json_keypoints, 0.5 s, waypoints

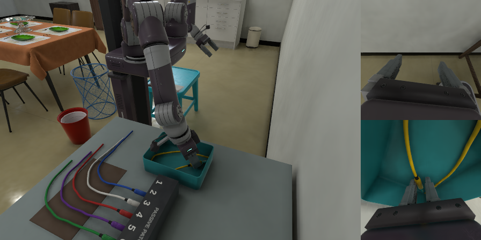R 404 -441 22, 31 20 -93, -70 71 -8, 24. L 208 463 100, 79 -4 -61, -14 -98 -11, 94. Base. Camera 552 -912 559, -31 74 -59, 92 39 0
{"right": {"points": [367.4, -464.5, 133.9, 419.9, -456.4, 24.0, 388.9, -424.7, 20.6]}, "left": {"points": [113.3, 468.3, 174.0, 200.0, 406.9, 94.2, 215.9, 519.1, 106.5]}, "base": [0.0, 0.0, 0.000]}

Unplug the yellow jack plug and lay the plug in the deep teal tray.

{"right": {"points": [350.3, -475.9, 181.5, 402.7, -472.9, 71.3, 373.9, -439.3, 67.5]}, "left": {"points": [113.5, 468.1, 174.0, 200.2, 406.7, 94.2, 216.1, 518.9, 106.6]}, "base": [-0.2, 0.0, -0.001]}
